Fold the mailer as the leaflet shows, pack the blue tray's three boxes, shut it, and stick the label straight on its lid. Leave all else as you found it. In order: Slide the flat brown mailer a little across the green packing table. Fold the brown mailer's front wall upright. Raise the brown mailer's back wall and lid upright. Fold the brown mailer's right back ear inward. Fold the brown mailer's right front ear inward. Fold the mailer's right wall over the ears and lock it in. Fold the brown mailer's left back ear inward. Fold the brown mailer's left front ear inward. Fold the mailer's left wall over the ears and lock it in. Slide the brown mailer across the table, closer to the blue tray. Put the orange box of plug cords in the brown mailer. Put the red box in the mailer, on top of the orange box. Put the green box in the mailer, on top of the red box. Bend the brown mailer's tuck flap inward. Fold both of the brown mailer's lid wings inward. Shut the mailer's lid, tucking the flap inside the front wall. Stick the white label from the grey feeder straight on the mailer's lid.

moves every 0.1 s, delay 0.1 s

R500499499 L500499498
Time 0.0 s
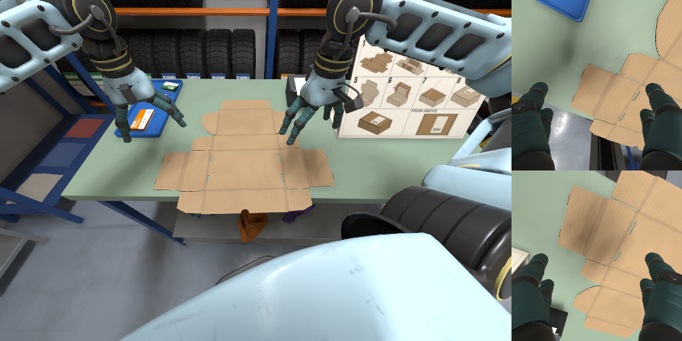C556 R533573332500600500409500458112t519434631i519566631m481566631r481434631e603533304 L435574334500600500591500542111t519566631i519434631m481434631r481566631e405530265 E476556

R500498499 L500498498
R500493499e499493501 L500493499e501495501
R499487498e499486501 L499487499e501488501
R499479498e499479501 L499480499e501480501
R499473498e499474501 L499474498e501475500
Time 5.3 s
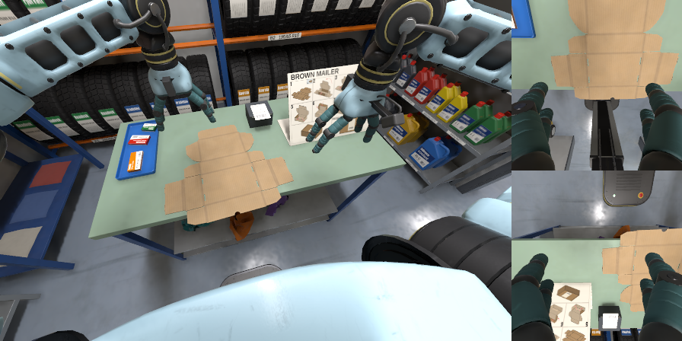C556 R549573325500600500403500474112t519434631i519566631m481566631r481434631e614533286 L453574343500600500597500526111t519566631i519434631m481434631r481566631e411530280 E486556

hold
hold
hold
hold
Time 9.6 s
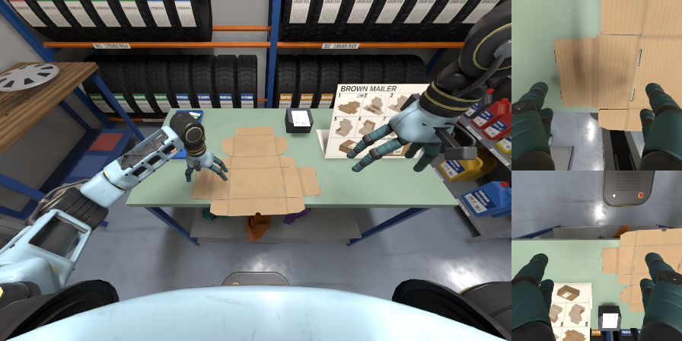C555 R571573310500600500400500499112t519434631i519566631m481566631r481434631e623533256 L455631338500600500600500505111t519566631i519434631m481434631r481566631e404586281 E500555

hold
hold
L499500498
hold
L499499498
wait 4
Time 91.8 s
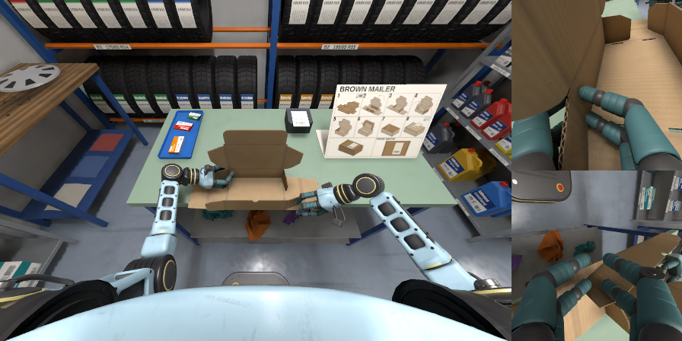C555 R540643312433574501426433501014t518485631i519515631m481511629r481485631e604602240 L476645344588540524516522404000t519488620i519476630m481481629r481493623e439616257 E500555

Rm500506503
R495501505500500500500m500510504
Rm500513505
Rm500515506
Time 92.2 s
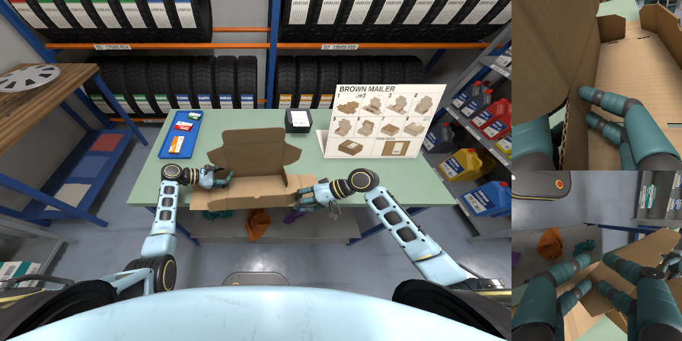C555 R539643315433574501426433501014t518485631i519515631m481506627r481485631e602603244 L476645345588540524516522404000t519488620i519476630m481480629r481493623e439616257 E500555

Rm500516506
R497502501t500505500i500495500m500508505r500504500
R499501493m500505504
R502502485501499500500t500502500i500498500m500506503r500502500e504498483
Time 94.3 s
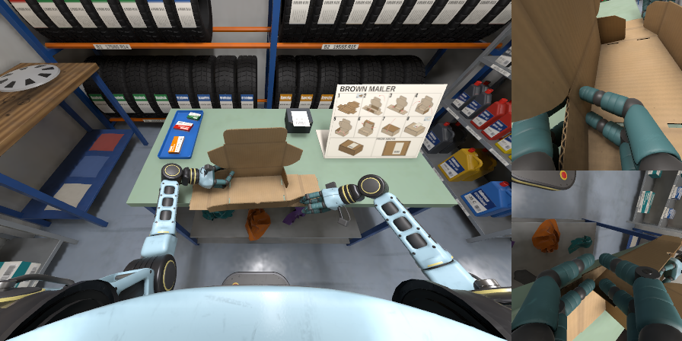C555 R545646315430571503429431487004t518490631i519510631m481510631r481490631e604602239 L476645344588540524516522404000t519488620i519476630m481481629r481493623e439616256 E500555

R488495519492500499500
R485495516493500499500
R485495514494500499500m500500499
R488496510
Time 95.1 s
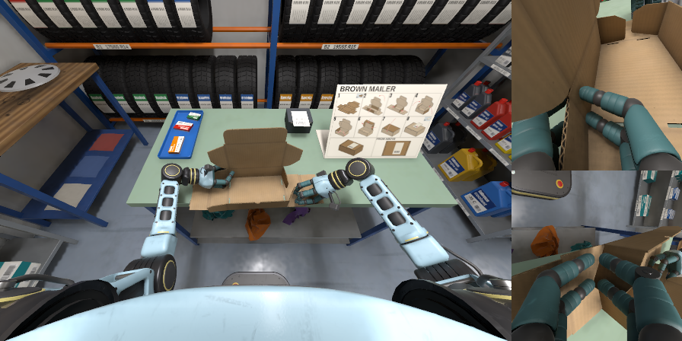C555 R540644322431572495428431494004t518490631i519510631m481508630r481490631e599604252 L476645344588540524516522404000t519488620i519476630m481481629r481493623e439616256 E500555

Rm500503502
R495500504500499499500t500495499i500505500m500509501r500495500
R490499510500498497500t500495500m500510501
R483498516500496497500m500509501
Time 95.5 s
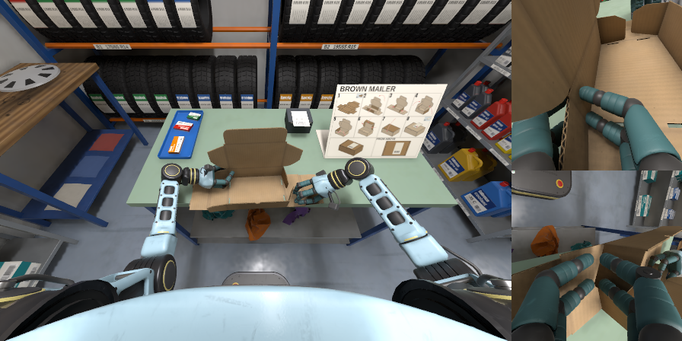C555 R539644323431572495428431494008t518488631i519512631m481512631r481488631e599604253 L476645344588540524516522404000t519488620i519476630m481481629r481493623e439616256 E500555

R477496521500495497500m500507501
R471495521500494499500
R465496518500492499500
R462497508500491500500m500502500
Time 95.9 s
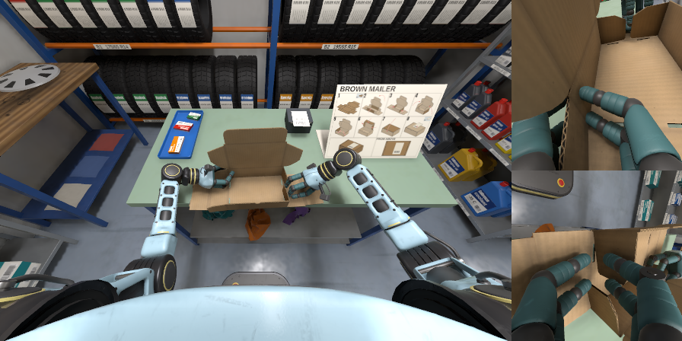C555 R532643329433574490427433490013t518485631i519515631m481519631r481485631e594605261 L476645344588540524516522404000t519488620i519476629m481481629r481493623e439616256 E500555

R464498495501492500500i500501501m500497500
R470499484501494500500m500496500
R478500478i500502501m500496500
R486500480500498500500
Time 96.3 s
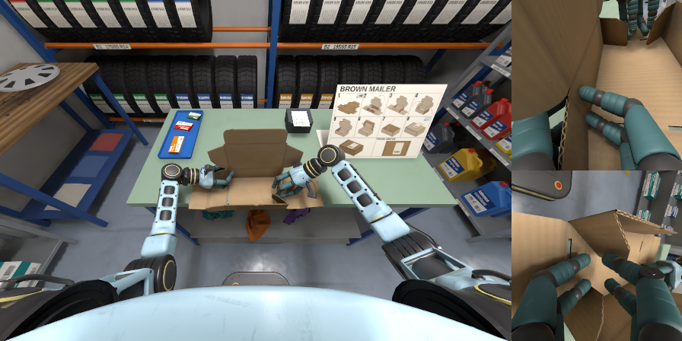C555 R521642327435574485428433483012t518485631i519514631m481517632r481485631e588606266 L476645344588540524516522404000t519488620i519476629m481481629r481493623e439616256 E500555

R492500487
R496500494
Ri500502501
R501495505
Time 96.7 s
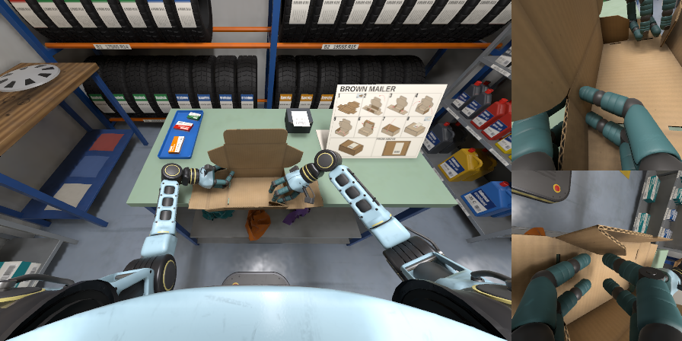C555 R519642323435574484428433482013t518485631i519514631m481516631r481485631e589607264 L476645344588540524516522404000t519488620i519476629m481481629r481493623e439616256 E500555

R504486515i500502501
R505472519
R504458516i500502500
R502457509
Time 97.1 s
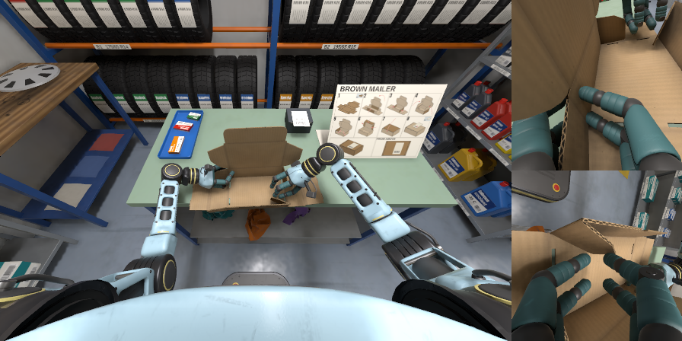C555 R520637326435574484428433483014t518485631i519516632m481516631r481485631e588606266 L476645344588540524516522404000t519488620i519476629m481481629r481493623e439616256 E500555

R500471503i500500499
R499486501
Ri500498500
Ri500499500
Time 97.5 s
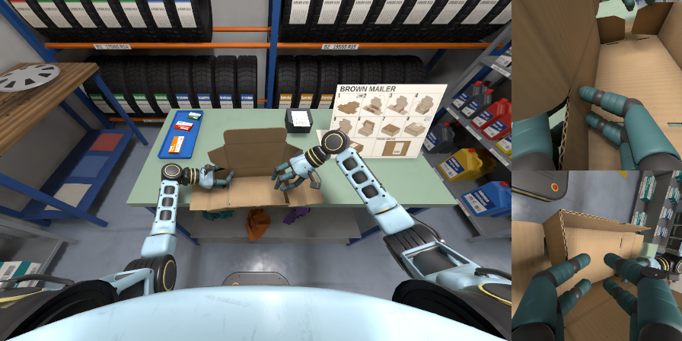C555 R520628328435574484428433482015t518485631i519516631m481516631r481485631e589603270 L476645344588540524516522404000t519488620i519476629m481481629r481493623e439616256 E500555

hold
hold
hold
hold
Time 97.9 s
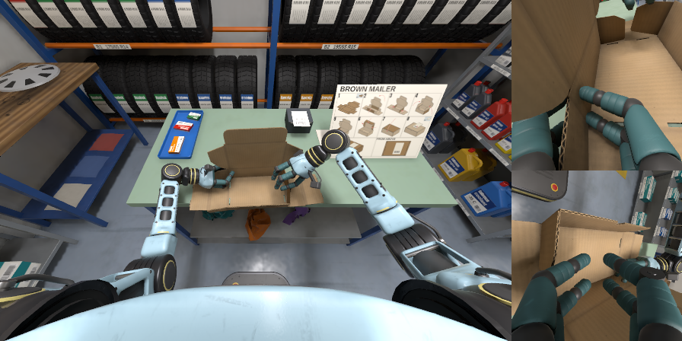C555 R520627328435574484428433482014t518485631i519515631m481516631r481485631e589603270 L476645344588540524516522404000t519488620i519476629m481481629r481493623e439616256 E500555

hold
R506498494499506505500
R512497489498511511500 L501509498497501501500
R515502485498514514500
R514508486498513513500
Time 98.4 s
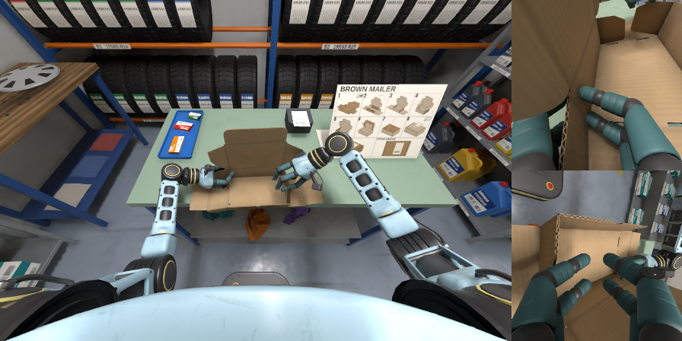C555 R522627326431571487430430486014t518485631i519515631m481516631r481485631e591604266 L476645344588540524516522404000t519488620i519476629m481481629r481493623e439616256 E500555

R509514494498509509500 L501509498496501501500
R502515504
R496509511
R492501513
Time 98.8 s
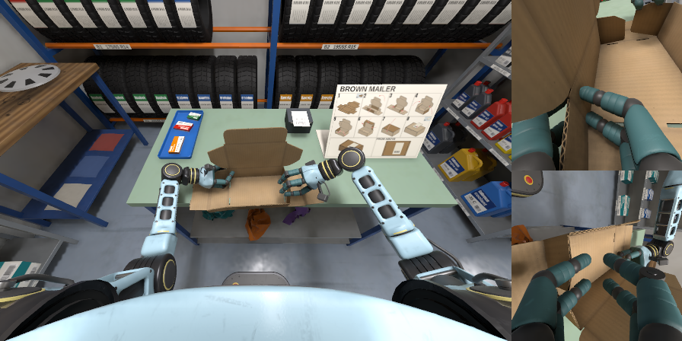C555 R525630324422562494438422496012t518487631i519515631m481515631r481485631e594607257 L476645344588541523516521403000t519488620i519476629m481481629r481493623e439616257 E500555

R490488510t500495501 L500509498496501501500
R495476505
R518475499501502499500e510495496 L501509498
R544481494501505499500t501500500 L501509498496501501500
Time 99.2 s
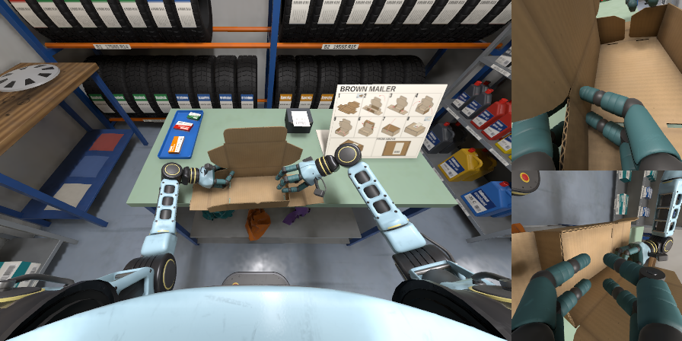C555 R523627327422562494438421496015t518485631i519515631m481515631r481485631e592606260 L476645344588541523516519403000t519488620i519476629m481481629r481493623e439616257 E500555

R565492489500507499500t500501500
R574501484500509501500
R575513478500511505500
R570524472501513509500e513495438 L501509498497501501500
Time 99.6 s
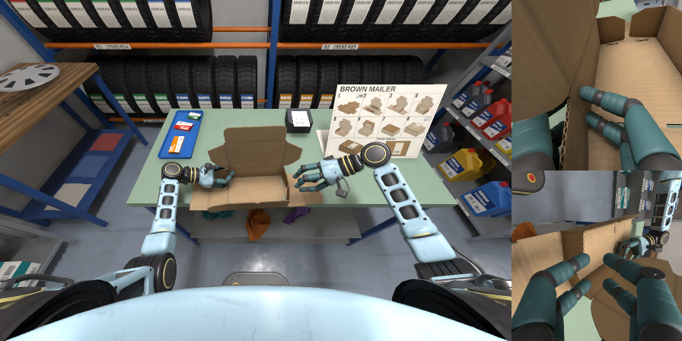C555 R540623324422562501438422500014t518485631i519515631m481515631r481485631e601603252 L476645344589541522516518403000t519488620i519476629m481481629r481493623e439616257 E500555

R559529470501514511500e501500441
R547529473501513511500 L501509498496501501500
R530521481
hold
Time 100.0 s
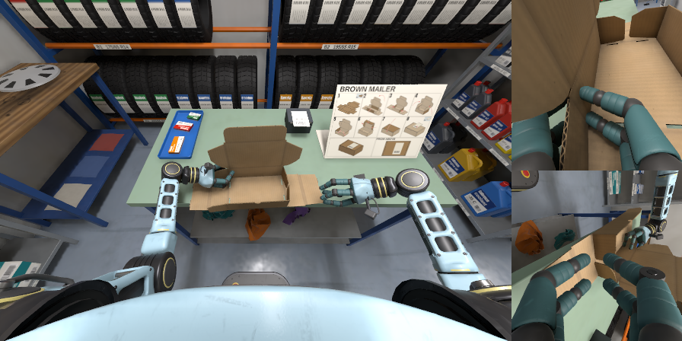C555 R560630316416553513448415508014t518485631i519515631m481515631r481485631e603603233 L476645345589541522516518403000t519488620i519476629m481481629r481493623e439616258 E500555

R505506496500502501500
hold
hold
hold
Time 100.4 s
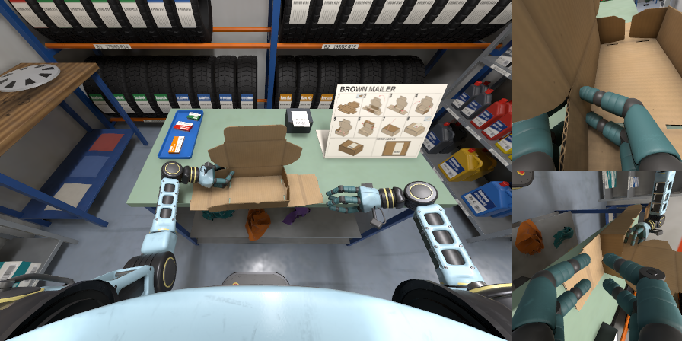C555 R564633313415550517451413510014t518485631i519515631m481515631r481485631e602603229 L476645345589541522516517403000t519488620i519476629m481481629r481493623e439616258 E500555

L500505497498501497500
R499500501 L500502497498502494500
L500502497498505495500
L499504497499507498500
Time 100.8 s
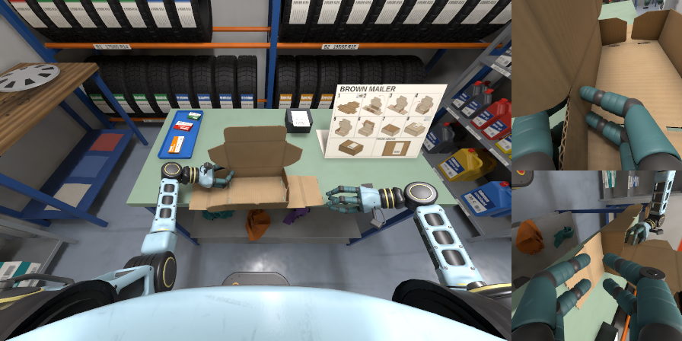C555 R564633313415550517451413510014t518485631i519515631m481515631r481485631e602603228 L476645344589540521516516403000t519488620i519476629m481481629r481493623e439616258 E500555

L499507497499507503500r500483486
L499509497499504506500t500496497
L499510497499502506500
hold
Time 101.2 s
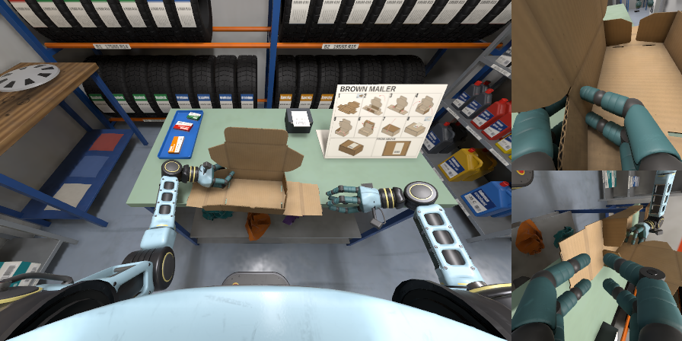C555 R564633313415550517451413510014t518485631i519515631m481515631r481485631e602603228 L476645344591539516510516402000t519488620i519477629m481481629r481493623e438615260 E500555

hold
Lt500497499
L499509497
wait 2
L499506497498500497500
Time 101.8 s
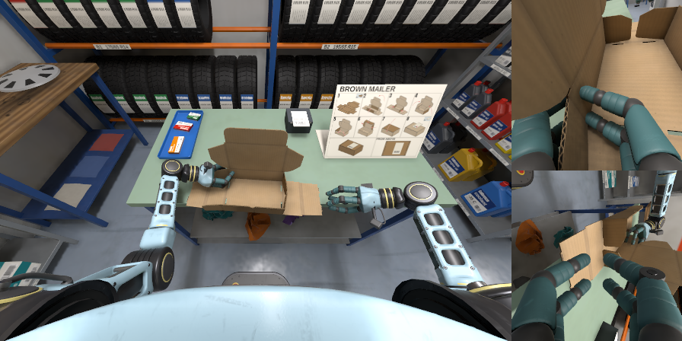C555 R564633314415550517451413510014t518485631i519515631m481515631r481485631e602603229 L476645344590541516509517402000t519488620i519477629m481481629r481493623e437615260 E500555

L499503497497500494500
L500503497497497495500
L501504497498494498500
L501507496499494503500t499496497
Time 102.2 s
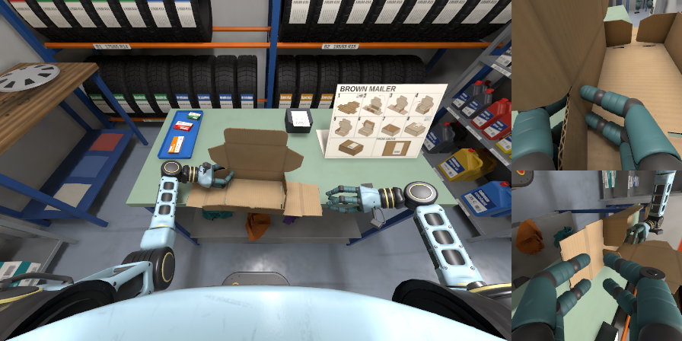C555 R564633313415550517451413510014t518485631i519515631m481515631r481485631e602603228 L476645343591537516511515402000t519489621i519477629m481481629r481493623e438615259 E500555

L500510496499496507500
hold
L499510497t500496498
hold
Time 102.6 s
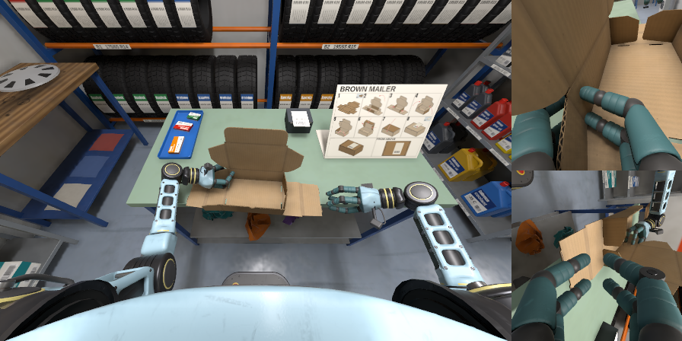C555 R564633313415550517451413510014t518485631i519515631m481515631r481485631e602603228 L476645344589541522516517403000t519488620i519477629m481481629r481492623e439616257 E500555

hold
R492509487500501500500
R485518472500503500500
R477528457500506500500
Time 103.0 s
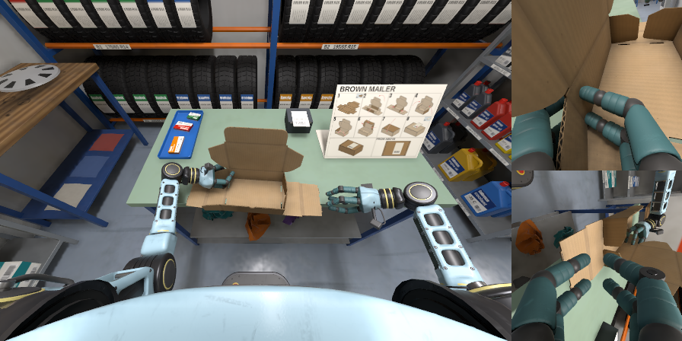C555 R564634313415550517451413510014t518485631i519515631m481515631r481485631e602603228 L476645344589541522516517403000t519488620i519477629m481481629r481492623e439616257 E500555

R475533451500507500500
R479537462
R487539479499503500500
R494533497
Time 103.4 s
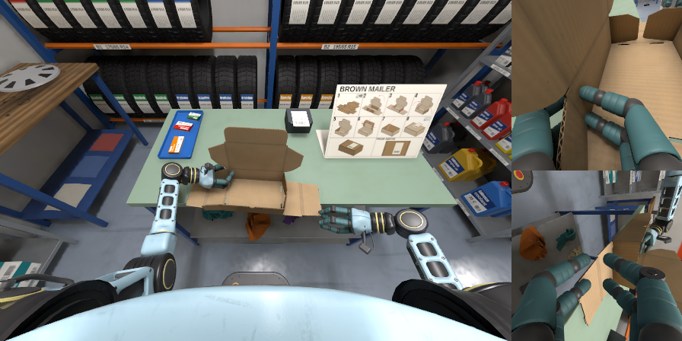C555 R557644299416550523452413513014t518485631i519515631m481515631r481485631e594603212 L476645344589541522516517403000t519488620i519477629m481480629r481492623e439616257 E500555

R498525509
R501515514500499499500
R504507515500497499500
R506503515500496499500
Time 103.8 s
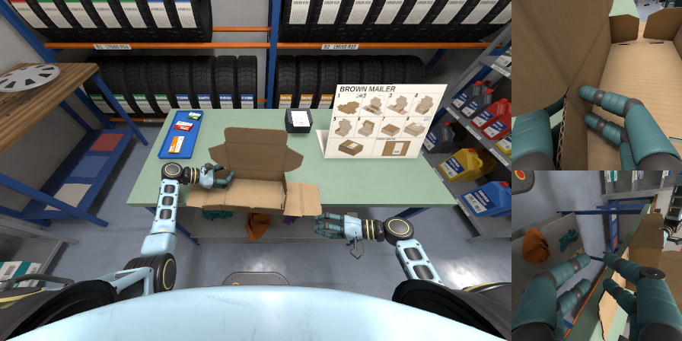C555 R556653299416549524452413514014t518485631i519515631m481515631r481485631e592605214 L476645344589541522516517403000t519488620i519477629m481481629r481492623e439616257 E500555

R507500515500495499500
R507500515500495499500
R506498514500496500500m500499499
R505491507
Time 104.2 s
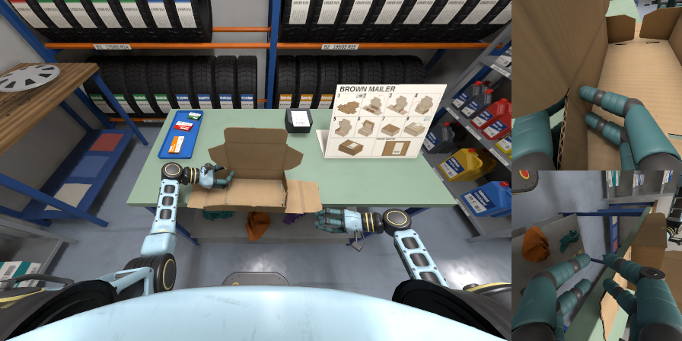C555 R558654304415550519451413511014t518485631i519515631m481516632r481485631e594606221 L476645344588541522517517403000t519488620i519477629m481481629r481492623e439616257 E500555

R504481500
R505466501500502499500
R506455505499503500500
R507452508500503500500
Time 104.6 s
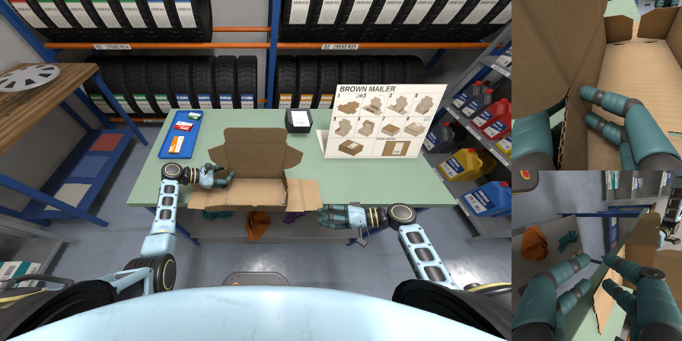C555 R560650305415550518451413510014t518485631i519515631m481515631r481485631e596605222 L476645344588541522517517403000t519488620i519477629m481481629r481492623e439616257 E500555

R506457509500503500500
R503471506
hold
R499494502
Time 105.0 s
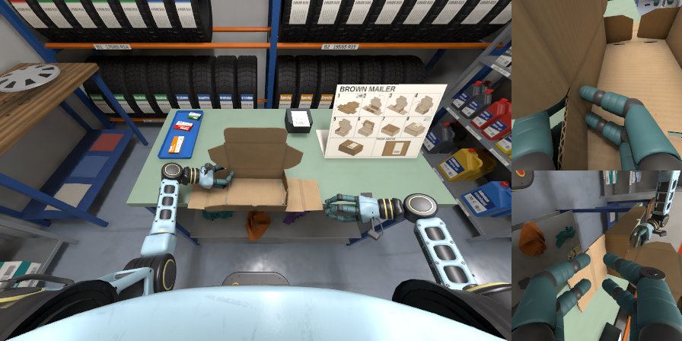C555 R563636307416551521451414512014t518485631i519515631m481515631r481485631e600603221 L476645344588541522517517403000t519488620i519477629m481481629r481492623e439616257 E500555

hold
hold
hold
Rt500497501i500502501m500503501r500498501
Rt500485504i500514504m500515504r500486504
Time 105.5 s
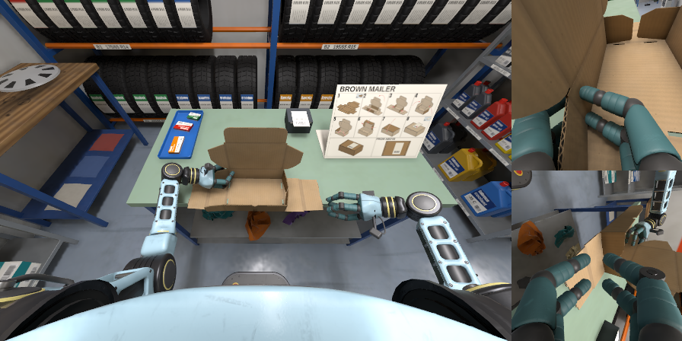C555 R563633308416550521451414512014t518485631i519515631m481515631r481485631e600603221 L476645344588541522517517403000t519488620i519477629m481481629r481492623e439616257 E500555

Rt500467504i500533504m500533505r500467504
Rt500460500i500544500m500544500r500456500
Rt500464496i500538496m500539496r500462496
Ri500524495m500524495r500476495
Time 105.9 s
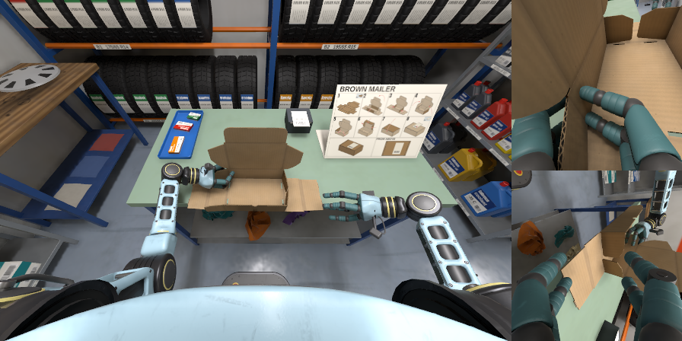C555 R563633308416550521451413512084t518449635i519549635m481549635r481451635e600603221 L476645344588541522517517403000t519488620i519477629m481481629r481492623e439616257 E500555

hold
hold
hold
R500511496501503504500t500512500i500488500m500488500r500512500
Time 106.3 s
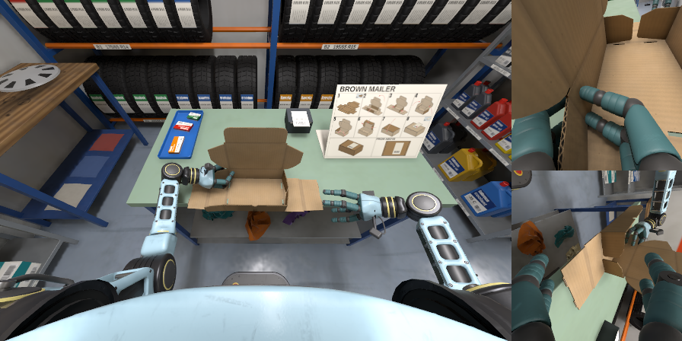C555 R563633308416550521451413512112t518434631i519565631m481565631r481435631e600603221 L476645344588541522517517403000t519488620i519477629m481481629r481492623e439616257 E500555

R500521492502505508500
R500529489504506511500t500511500i500489500m500488500r500512500
R500531487504507511500t500510499i500490499m500489499r500511499
R500532487504507511500t500511498i500489498m500489497r500511497
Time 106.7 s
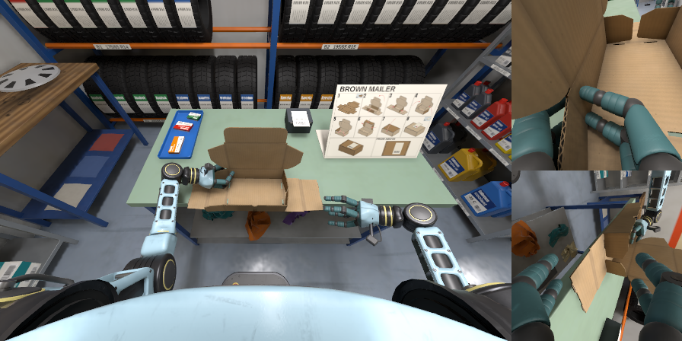C555 R563640306413542527460409511090t518447632i519553631m481553631r481447631e596604218 L476645344588541522517517403000t519488620i519477629m481481629r481492623e439616257 E500555

R500532487504507512500t500511493i500489494m500488492r500511492
R500533487504507512500t500513487i500487487m500487487r500513487
R500533488504507511500t500505491i500494491m500494491r500506491
R498532490502507510500t500505493i500495492m500495493r500506493
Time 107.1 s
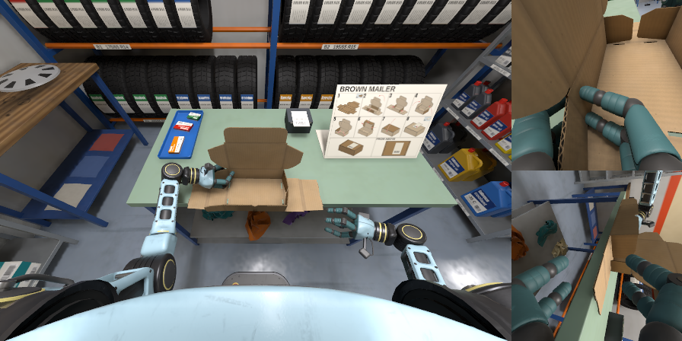C555 R564650301411528535474404510060t518463622i519539624m481538623r481462623e589608215 L476645344588541522517517403000t519488620i519477629m481481629r481492623e439616257 E500555

R496530492500506510500t500501500i500498500m500498500r500502500
R492526498497505508500t500507498i500489498m500490498r500511498
R489522502495504506500t500501499i500497499m500497499r500503499
R487518506492503505500t500505498i500491497m500492497r500508497
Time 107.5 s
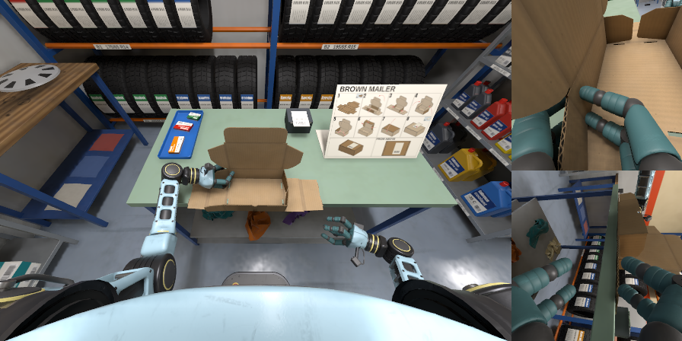C555 R562659299411518541486402511049t518467619i519532620m481532619r481469619e583611217 L476645344588541522517517403000t519488620i519477629m481481629r481492623e439616257 E500555

R487516507491502504500t500497500i500505499m500505500r500495500
R491511506t500498499i500504498m500504499r500496499
hold
hold
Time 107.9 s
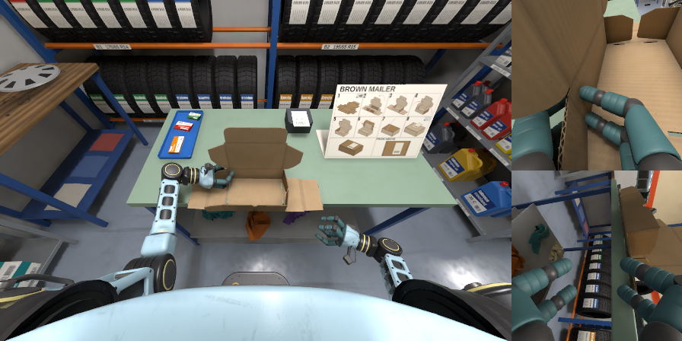C555 R559664301411517542490402519051t518466618i519534618m481533618r481467618e581612220 L476645344588541522517517403000t519488620i519477629m481481629r481492623e439616257 E500555

hold
hold
R495500511499500500500
R491498521498500501500
R489493528496500501500
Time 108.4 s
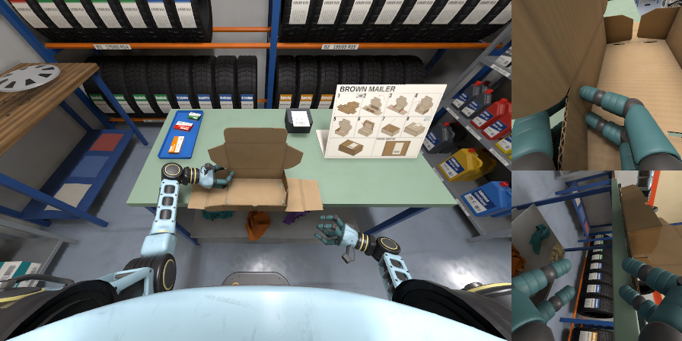C555 R558664303411517542491402520052t518466617i519534617m481534617r481466617e581613221 L476645344588541522517517403000t519488620i519477629m481481629r481492623e439616257 E500555

R489487527494500501500
R492474520492499501500
R495462514491497501500
R495455509492490497500m500501500
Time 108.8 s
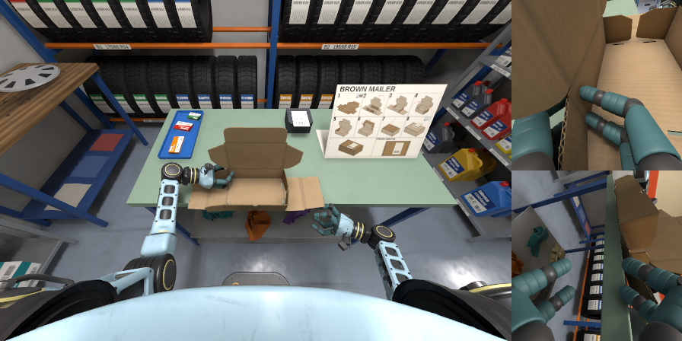C555 R555659310410519540492404527052t518466617i519534617m481534617r481466617e581614225 L476645344588541522517517403000t519488620i519477629m481481629r481492623e439616257 E500555

R494454508495482493500e530489512
R491458508501475490500
R490463509507470489500
R489471510514469489500
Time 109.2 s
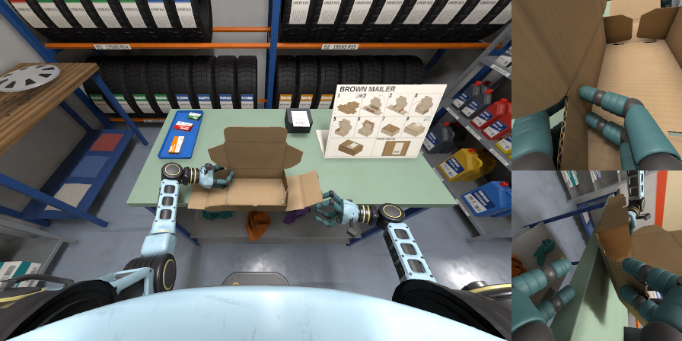C555 R553645313406527521479406528052t518466617i519534617m481534617r481466617e589611227 L476645344588541522517517403000t519488620i519477629m481481629r481492623e439616257 E500555

R489478513519470491500
R492485521518475492500m500502500
R494489531513482493500
R494491539506492492500
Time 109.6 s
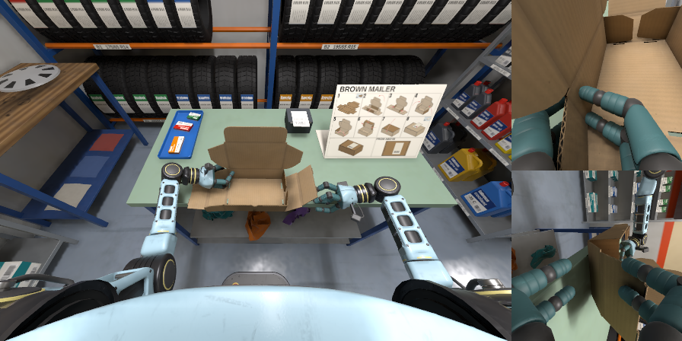C555 R550638316406535498465406504052t518466617i519534617m481533617r481466617e595609242 L476645344588541522517517403000t519488620i519477629m481481629r481492623e439616257 E500555

R489491542501500491500
R478487531499506491500
R466484517499508490500m500503501
R457485506500507489500
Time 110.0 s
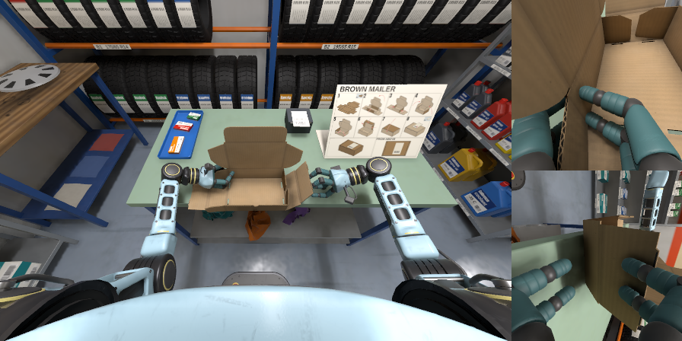C555 R546635328410544496456410498052t518466617i519534617m481534617r481466617e594607254 L476645344588541522517517403000t519488620i519476629m481481629r481493623e439616256 E500555

R452489502500504487500
R451497501500502481500
R452504501500500474500m500505502
R457511501500500467500m500506502
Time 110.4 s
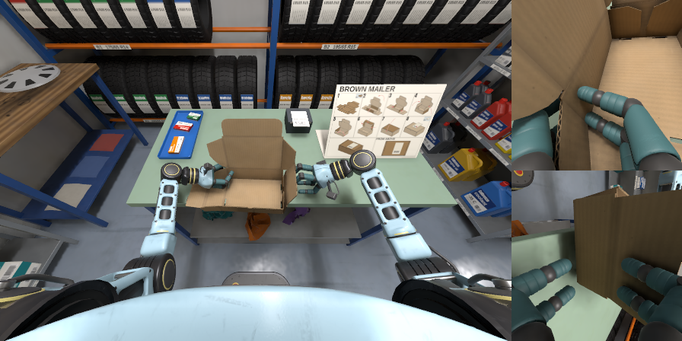C555 R532632329419559500441419501052t518466617i519534617m481531616r481466617e592608255 L476645344588541522517516403000t519487619i519476629m481481629r481492623e438616257 E500555

R465516501500500464500m500507503
R471520501500500462500i500504502m500512505
R480522501500500461500i500504502m500514506 Lr500484488
R491520501500500465500i500501501m500510504
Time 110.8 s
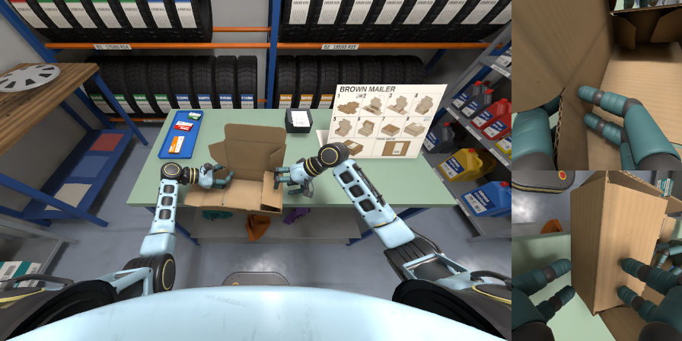C555 R522638329448585500415448500052t518466617i519534617m481534617r481466617e589607263 L476645344588542522516516403000t519487620i519476629m481480629r481492622e439616257 E500555

R499516501500500471500
R502512501500500481500m500504500
Rm500502499
R501505501500500495500m500500498
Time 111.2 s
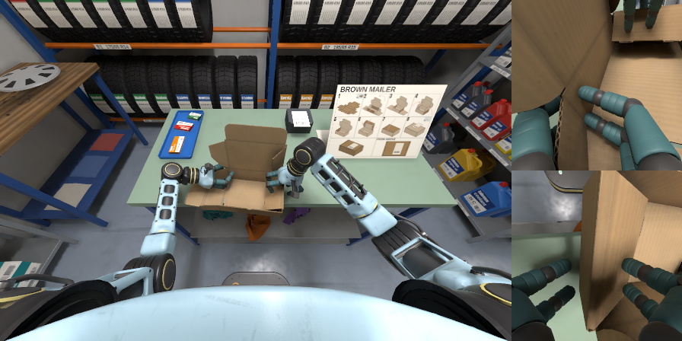C555 R522642329473596500404473500052t518466617i519534617m481540620r481466617e584605272 L476645344588542522516516403000t519488620i519476629m481480629r481492622e439616257 E500555

Rm500500498
R501501500m500499498
Rm500500498
R500502500501502498500t500511492m500489491r500510492
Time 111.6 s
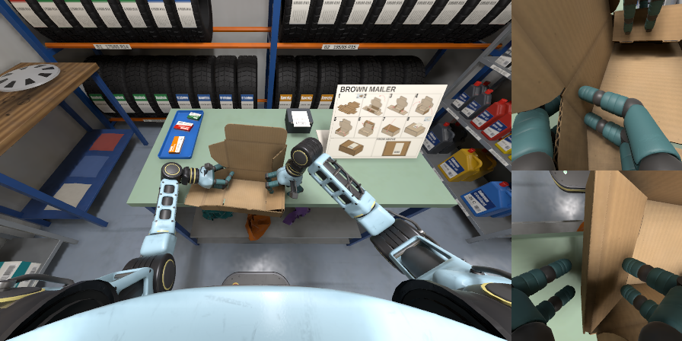C555 R522643329477597500403477500052t518466617i519535617m481536618r481466617e584605273 L476645344588542522516516403000t519488620i519476629m481480629r481492622e439616257 E500555

R499505500502504497500m500489491
R498507500504507495500t500510494m500490493r500510493
R497508499505508494500t500507498m500491497r500508497
R498508499507508492500m500500501r500502499
